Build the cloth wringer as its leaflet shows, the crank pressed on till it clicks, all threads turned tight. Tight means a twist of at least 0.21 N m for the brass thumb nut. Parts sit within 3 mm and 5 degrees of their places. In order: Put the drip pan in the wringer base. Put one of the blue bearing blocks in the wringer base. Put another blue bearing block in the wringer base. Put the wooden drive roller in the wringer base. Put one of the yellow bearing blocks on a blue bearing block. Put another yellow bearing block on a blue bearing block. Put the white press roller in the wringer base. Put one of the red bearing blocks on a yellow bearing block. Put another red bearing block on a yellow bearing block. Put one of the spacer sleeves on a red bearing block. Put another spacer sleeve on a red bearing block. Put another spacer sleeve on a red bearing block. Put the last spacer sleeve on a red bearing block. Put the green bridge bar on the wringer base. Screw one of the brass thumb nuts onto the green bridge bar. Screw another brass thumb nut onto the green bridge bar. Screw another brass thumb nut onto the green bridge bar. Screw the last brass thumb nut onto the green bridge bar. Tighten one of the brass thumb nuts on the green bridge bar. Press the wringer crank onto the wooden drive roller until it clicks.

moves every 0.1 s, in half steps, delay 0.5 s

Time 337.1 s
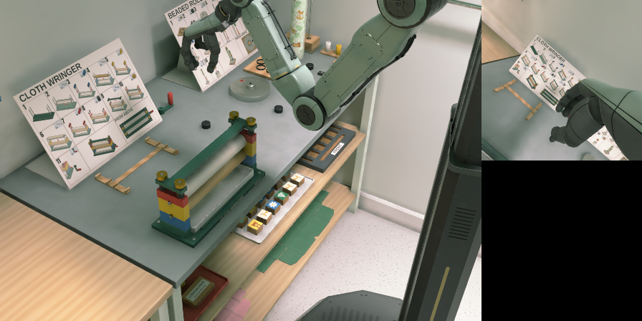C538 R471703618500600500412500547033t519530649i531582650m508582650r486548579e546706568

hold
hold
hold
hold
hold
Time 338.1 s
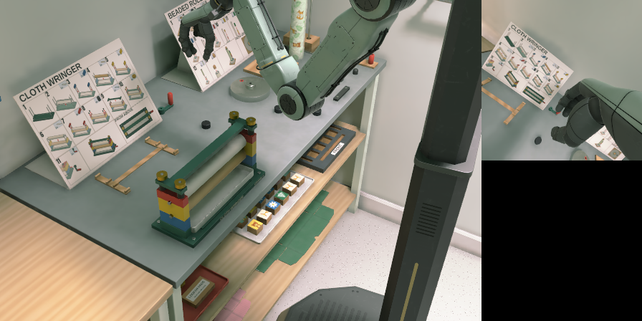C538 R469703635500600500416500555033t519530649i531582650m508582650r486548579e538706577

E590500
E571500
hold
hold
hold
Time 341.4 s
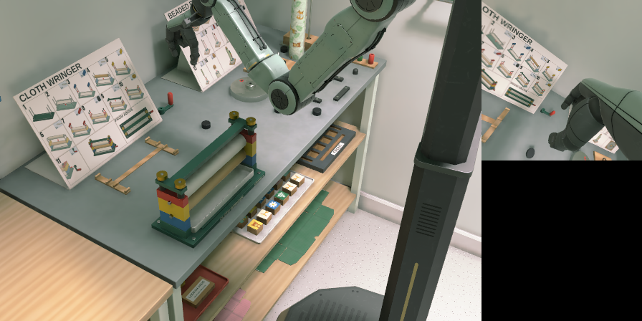C538 R456713647503600503427500568036t519519649i519596650m508552590r486548579e532703579

R469536529504512498500t500506499i500494499
R467536530504512500500t502520495i503480495m500500497r500501497
R467536530504512500500t500501500i500499500m500500501r501500500
R467536530504512498500i499506502r500500501
R467536530504512498500
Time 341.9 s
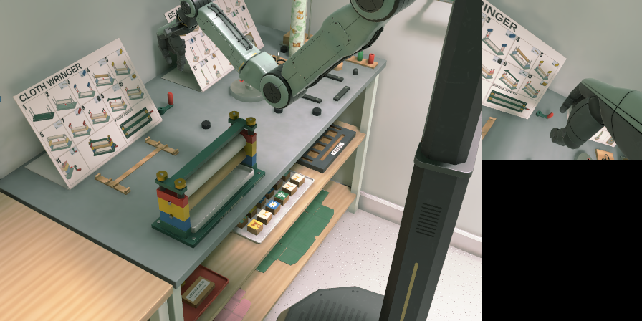C538 R447723656506600503436501577024t520526649i520586650m508552589r486548579e527700581

R469534529504512498500r500500501
R474530525502512499500
R479524521502510499500
R483518516502506499500
R489512509503504501500
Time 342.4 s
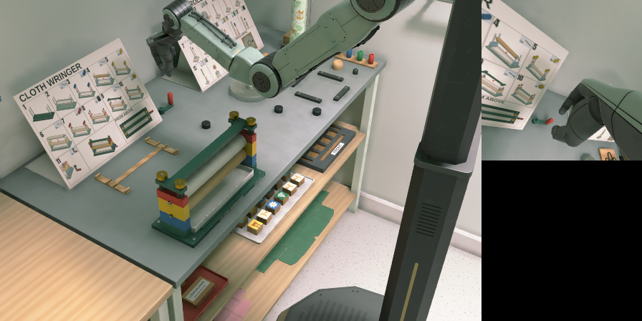C538 R438734664509600505445501584017t520531649i520582650m508552590r487548579e520693584

R495506504
hold
R500498500500500500500
hold
hold
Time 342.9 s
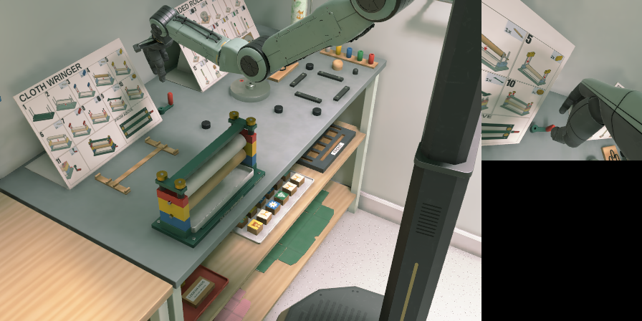C538 R432741670511599505453501588020t519529649i520583650m508552590r487548580e512684589

R500502500
R500514500e500516500
R500532500e500534500
R500546500e500544500
R498550501e500544500
R500550500e500544500
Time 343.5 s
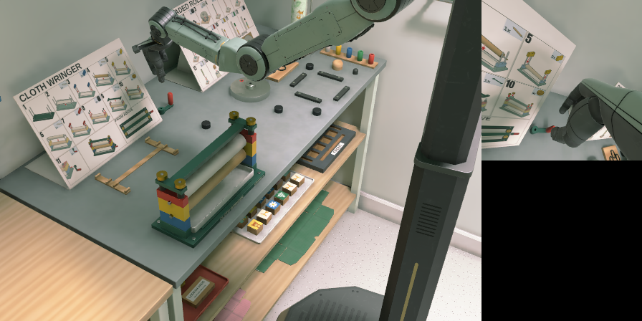C538 R432741670511599506453500588020t519529649i520583650m508552590r487548580e512684589

R502546499e502542499
R502538499e502540499
R500526500e500540500
R500512500e500526500
hold
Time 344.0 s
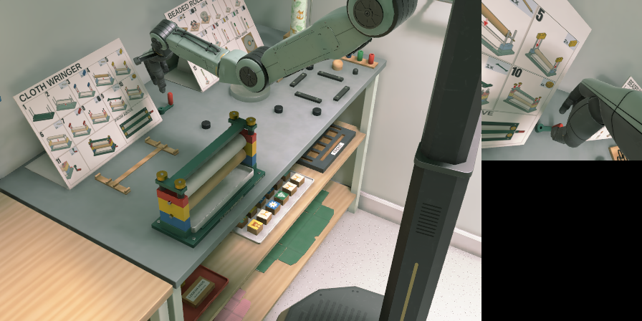C538 R432752670511599505453500588020t519529649i520583650m508552590r487548580e511692589

hold
hold
hold
R498522501
R500542500
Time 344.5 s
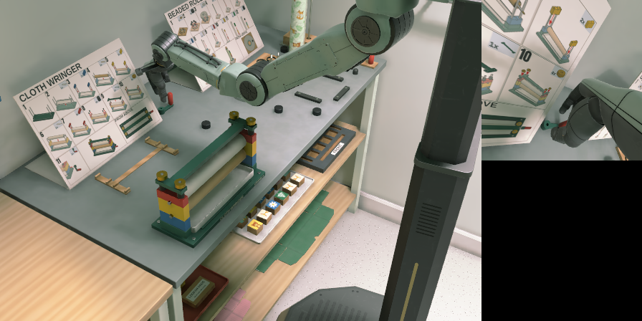C538 R432760670510599506453500588020t519529649i520583650m508552590r487548580e512703589

R502552499
R500550500
R500540500
R500530500
R499516498
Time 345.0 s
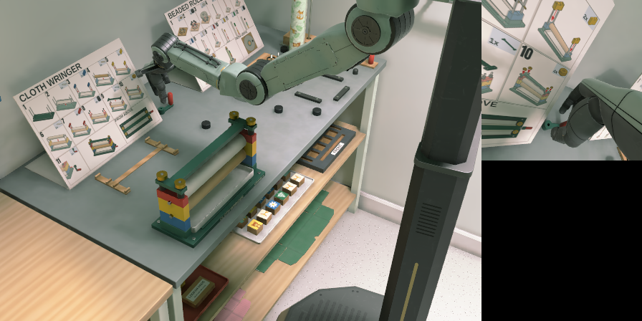C538 R432763670511599505453500588020t519529649i520583650m508552590r487548580e511702589

hold
hold
hold
Rt500503500i500498500
Rt500507500i500494500
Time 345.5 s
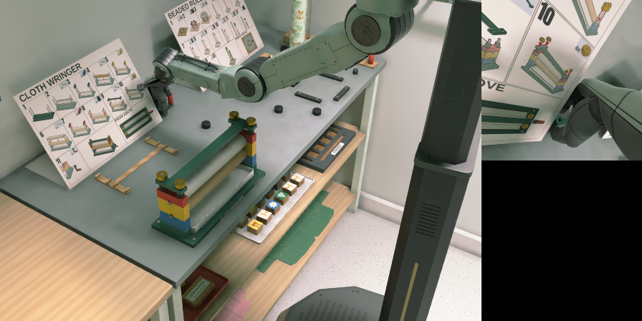C538 R432774670511599505453500588020t519529649i520583650m508552590r487548580e510700590

hold
Rt500505500i500494500
Rt500504500i501494500
Rt500505500i501494500
Rt500505500i501494500
Rt500503499i500496499m500500499
Rt501508497i501491497m500500497r500500497
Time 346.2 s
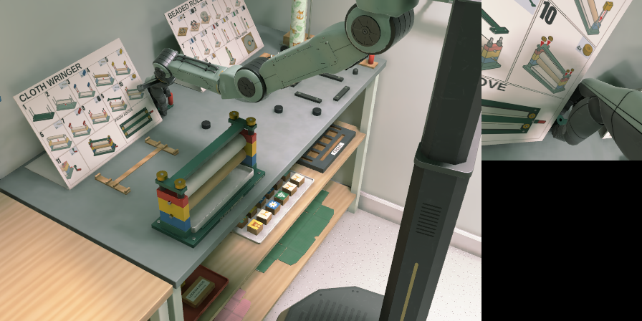C538 R432774670510599506453500588012t519534649i520579650m508552590r487548580e510700590

Rt501514495i502487495m500499496r500500496
Rt501515495i502487495m500500496
Rt501515496i502486496m500500496r500500496
Rm500500496
Rm500500496r500500497
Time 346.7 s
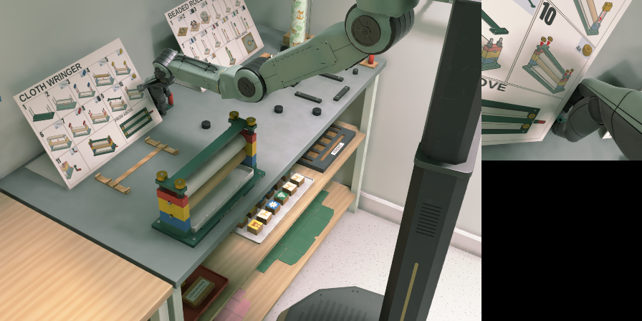C538 R432774670510599506453500588006t520537649i521573651m508552589r487548580e510700590

Rm500500496r500501497
R503496501
R504478500494498505500m500500496r500501497
R508458499488496512500
R516446493483494516500m500501497r500501497
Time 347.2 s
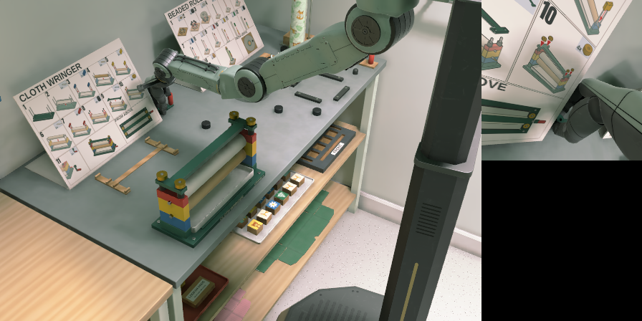C538 R432774670510599506453500588005t519539648i521573650m508552583r487548574e510700590

R525442487480492518500
R534446478477492521500
R546454471475492522500t502514496m500501499r500501499
R557464461472492521500
R565472454470492522500
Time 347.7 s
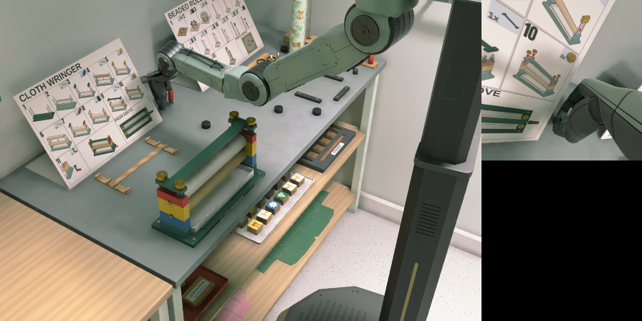C538 R433768670504600500451502587005t519539648i521573651m508553577r487550569e514703590

R571482448470494522500
R576490444470494520500
R581498440469494518500
R584502438469494518500
R585504436467496519500
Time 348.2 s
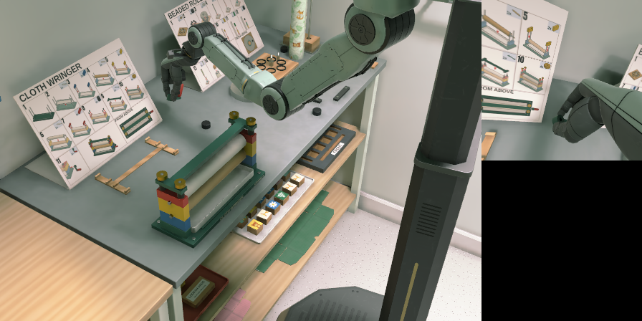C538 R444755660485596477444510582006t520539648i521573651m508554576r487551567e528714589

R585506436467496519500
R583506436468496517500
R583506436467496515500
R583508435467498515500
R581508435467498515500
